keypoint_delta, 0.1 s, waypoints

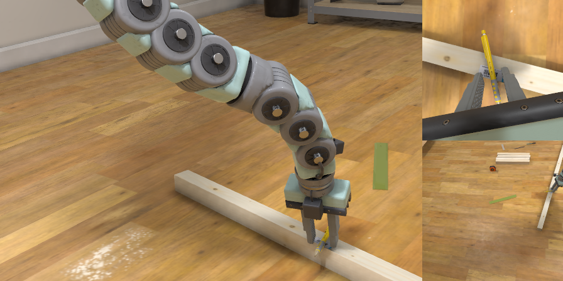R 186 644 1136, 14 93 33, 92 0 -39, 33. Base. Camera 705, -2 36 93, 100 5 0

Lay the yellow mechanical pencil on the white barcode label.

R500495500463500515537500485 B500500500
